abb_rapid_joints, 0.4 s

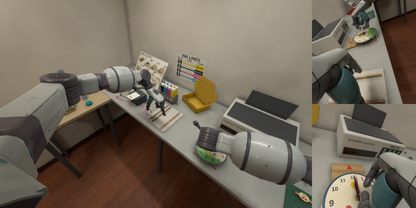R joints 82 37 -98 115 29 -102 137, 622 -121 75, 18 4 -98, 61 -79 8, 2, tips 24 42 133, 27 75 136, 8 54 92. L joints 88 45 -90 68 123 -70 -78, 731 278 102, -13 0 -99, 2 100 0, 76, tips 21 7 153, 21 -123 155, 9 -55 93. Torso joints 534. Base. Camera 150 33 719, 69 29 -66, 39 -92 0
T_ROB_R: MoveAbsJ [82.0,37.1,-98.4,114.8,28.6,-101.9,136.7], vmax, fine, tool0;
T_ROB_R: g_MoveTo 2.1;
T_ROB_R: Set_thumb [24.2,41.8,133.2];
T_ROB_R: Set_index [26.8,74.7,135.7];
T_ROB_R: Set_middle [8.1,53.9,92.1];
T_ROB_L: MoveAbsJ [88.0,45.3,-90.2,67.5,123.0,-70.3,-78.3], vmax, fine, tool0;
T_ROB_L: g_MoveTo 75.8;
T_ROB_L: Set_thumb [21.1,7.3,153.3];
T_ROB_L: Set_index [21.0,-123.3,154.7];
T_ROB_L: Set_middle [8.7,-54.5,92.5];
Set_torso [533.6];
Set_base [0.0,0.0,0.0];

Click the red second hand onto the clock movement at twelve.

T_ROB_R: MoveAbsJ [83.6,37.2,-96.5,116.6,30.7,-104.3,135.7], vmax, fine, tool0;
T_ROB_R: Set_thumb [24.0,41.6,133.2];
T_ROB_R: Set_middle [8.0,53.9,92.3];
T_ROB_L: g_MoveTo 75.5;
T_ROB_L: Set_thumb [21.2,6.9,153.2];
T_ROB_L: Set_index [20.7,-123.4,154.5];
T_ROB_L: Set_middle [8.7,-55.3,92.0];
Set_base [-0.1,-0.1,0.0];
